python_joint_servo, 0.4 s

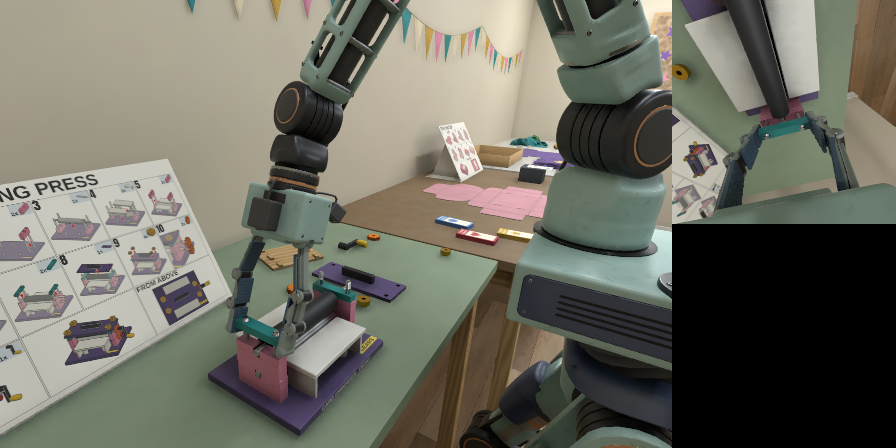R joints -49 30 -15 122 57 29 75, 359 333 909, 0 35 -94, -100 -1 0, 75. Torso joints 385. Base. Camera 43 638 1203, 53 -79 -33, -83 -56 3
arm.servo_j([-0.849, 0.517, -0.269, 2.126, 0.996, 0.510, 1.306])
arm.gripper.move(0.075)
torso.move(0.385)
base.move(0.000, 0.000, 0.000)

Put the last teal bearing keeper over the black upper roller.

arm.servo_j([-0.845, 0.526, -0.274, 2.114, 0.986, 0.519, 1.309])
arm.gripper.move(0.066)
